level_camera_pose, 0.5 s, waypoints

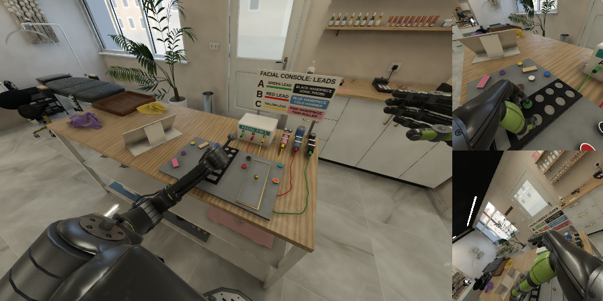R 286 109 219, -87 10 48, 47 -10 88, 96, tips 15 -12 123, 21 106 124, 4 106 125, -13 107 122, -28 104 102. L -37 517 530, 32 87 38, 75 1 -66, 18, tips 15 -23 124, 15 -70 125, 7 -44 71, -10 -41 61, -21 -39 56. Base. Camera 570, 0 65 76, 100 0 0
R572527305413510548547490588096t500500500i500500500m500500500r500500500l500500500 L491629383532587538575501434018t500500500i500500500m500500500r500500500l500500500 B500500500

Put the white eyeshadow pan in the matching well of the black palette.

L491631383532587537575500434019m499500502r500501504l500501503
